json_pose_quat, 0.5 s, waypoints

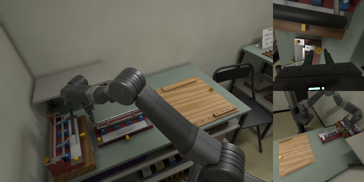R 758 -6 144, 0 0 -100, 92 -39 0, 36. Base. Camera 107 386 851, 47 -62 -63, -84 -54 -10
{"arm": {"position": [0.758, -0.006, 0.144], "rotation": [0.001, 0.834, 0.551, -0.001], "gripper": 0.036}, "base": [0.000, 0.000, 0.000]}

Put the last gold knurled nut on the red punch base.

{"arm": {"position": [0.759, -0.006, 0.156], "rotation": [0.000, 0.836, 0.549, -0.002]}}
